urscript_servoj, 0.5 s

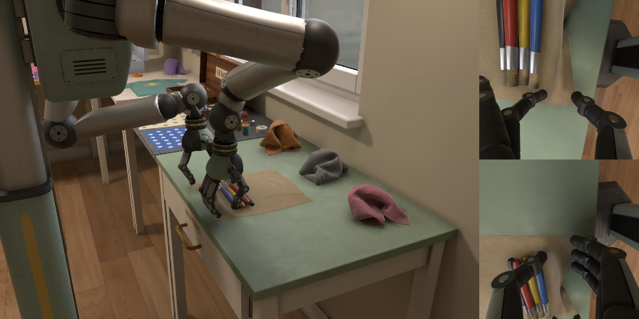R joints 79 23 -117 118 -66 -22 3, 329 -90 787, -3 1 -100, -100 2 3, 35, tips 0 -27 145, 23 25 147, 0 26 147, -23 25 147. L joints -20 -5 -14 124 -8 -104 19, 332 94 787, 0 -14 -99, -100 -1 0, 36, tips 0 28 145, 23 -101 131, 0 -26 147, -23 -101 131. Torso joints 772. Base. Camera -33 -996 1327, 38 84 -39, 91 -41 -1
servoj([1.3743, 0.4063, -2.0434, 2.0616, -1.1454, -0.3891, 0.0589]) # right
rq_move(184) # right
set_thumb([0.000, -0.027, 0.145]) # right
set_index([0.023, 0.025, 0.147]) # right
set_middle([0.000, 0.026, 0.147]) # right
set_ring([-0.023, 0.025, 0.147]) # right
servoj([-0.3441, -0.0943, -0.2409, 2.1578, -0.1324, -1.8119, 0.3287]) # left
rq_move(183) # left
set_thumb([0.000, 0.028, 0.145]) # left
set_index([0.023, -0.101, 0.131]) # left
set_middle([0.000, -0.026, 0.147]) # left
set_ring([-0.023, -0.101, 0.131]) # left
set_torso([0.772])
set_base([0.000, 0.000, 0.0000])

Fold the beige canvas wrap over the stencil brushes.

servoj([1.3598, 0.4177, -2.0544, 2.0448, -1.1270, -0.4013, 0.0281]) # right
rq_move(174) # right
set_thumb([0.000, -0.029, 0.145]) # right
set_index([0.023, 0.028, 0.147]) # right
set_middle([0.000, 0.028, 0.147]) # right
set_ring([-0.023, 0.027, 0.147]) # right
servoj([-0.3542, -0.0871, -0.2312, 2.1391, -0.1330, -1.7722, 0.3208]) # left
rq_move(175) # left
set_thumb([0.000, 0.030, 0.145]) # left
set_index([0.023, -0.103, 0.129]) # left
set_middle([0.000, -0.028, 0.147]) # left
set_ring([-0.023, -0.103, 0.129]) # left
set_base([0.000, 0.000, 0.0002])
